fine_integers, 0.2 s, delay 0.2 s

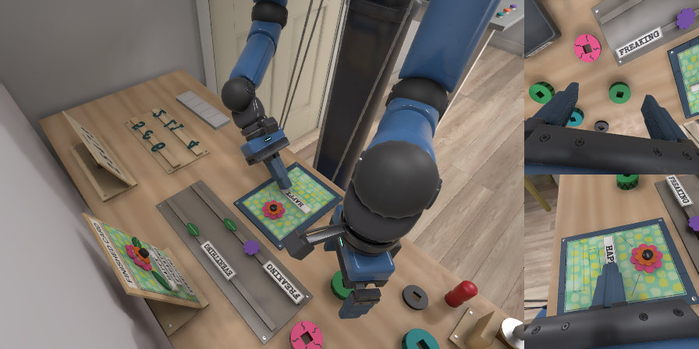R 341 87 34, 9 74 -67, 99 -12 0, 0. L 481 310 119, 1 0 -100, -69 -73 -1, 94. Camera 709 342 556, -50 -44 -74, -68 73 3
34056,8732,3423,-18389,-16348,-8185,0,48098,30997,11894,-29173,11580,-104,9400

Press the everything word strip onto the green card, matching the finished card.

34618,8658,4632,-18389,-16348,-8190,3400,48121,31008,11868,-29173,11581,-104,9400
